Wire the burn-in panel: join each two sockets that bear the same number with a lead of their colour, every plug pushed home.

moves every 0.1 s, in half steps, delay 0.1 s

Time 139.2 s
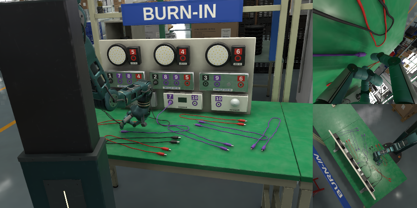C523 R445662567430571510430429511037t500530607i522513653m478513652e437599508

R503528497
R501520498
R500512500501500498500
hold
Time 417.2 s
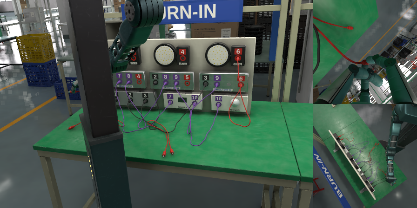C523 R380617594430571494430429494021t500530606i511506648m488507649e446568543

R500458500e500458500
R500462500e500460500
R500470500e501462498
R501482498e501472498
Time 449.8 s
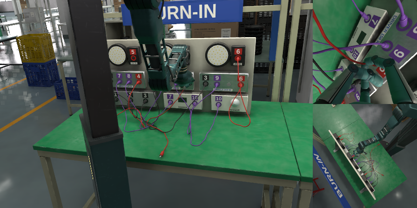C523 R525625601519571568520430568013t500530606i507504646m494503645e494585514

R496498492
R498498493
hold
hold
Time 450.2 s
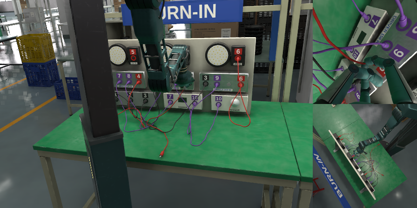C523 R525624601520571568520429568014t500530606i507504646m494504645e494585513

Ri501501503m499501504
Ri515509506m484509507
hold
hold
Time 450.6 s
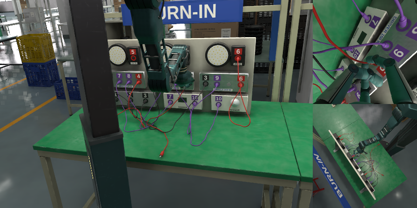C523 R525624600519571568520429568030t500530606i517510652m483510651e493585513

hold
hold
hold
hold
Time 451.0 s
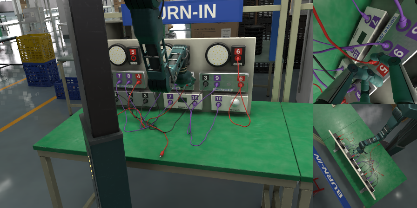C523 R525624600519571568520429568037t500530606i522513652m478513652e493585513

hold
R494482482504500498500
R489464463507500498500
R480458435510500498500
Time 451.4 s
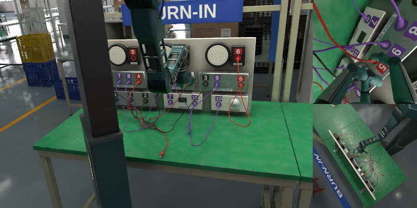C523 R524621596520569570520428566037t500530606i522513652m478513652e492586509

R474464415511496496500
R464480404507478498500
R457494409501460498500
R453506421500446497500
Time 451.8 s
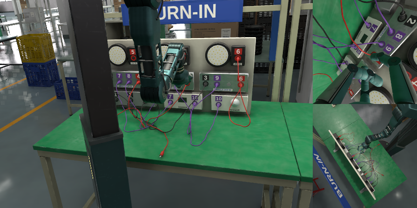C523 R516615578510565575508424565037t500530606i522513652m478513652e485589491

R456510434497440497500
R455512441495438496500
R455510444494440495500
R455510444494440495500
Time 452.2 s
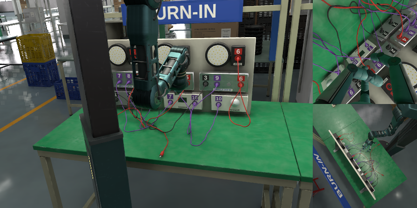C523 R507617566483567572482426564037t500530606i522513652m478513652e481589484

R457510445497438495500
R460512447498438496500
R466514450498438496500
R470516451498438496500
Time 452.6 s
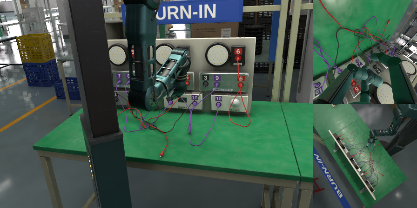C523 R497620554456569557453428551037t500530606i522513652m478513652e478589480

R478518451497438497500
R483520453498438499500
R491522454498438499500
R496526453498438499500
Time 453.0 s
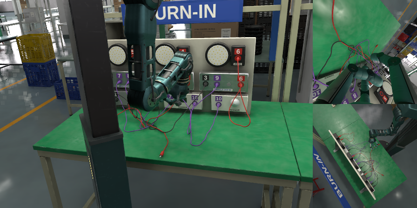C523 R492624541435571528432430522037t500530606i522513652m478513652e477589480

R501526454497438500500
R499526456497438500500
R499526456497438500500
R499528456498438499500
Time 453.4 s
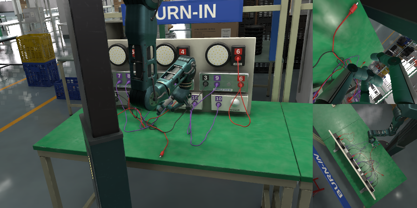C523 R492630531429571495430429491037t500530606i522513652m478513652e479589482

R498526455498438499500
R495526455498438499500
R495526455497440500500
R495526458498444499500
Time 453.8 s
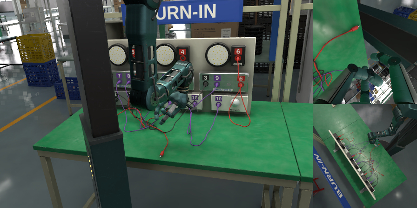C523 R492636520439570464441429462037t500530606i522513652m478513652e479589481

R496522461498448499500
R495518468498458499500
R497514475498468499500
R498508486500482500500
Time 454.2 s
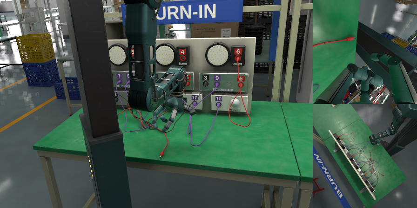C523 R491640513455570445455429446037t500530606i522513652m478513652e478588477

hold
hold
hold
R500504500
R500516500e500518500
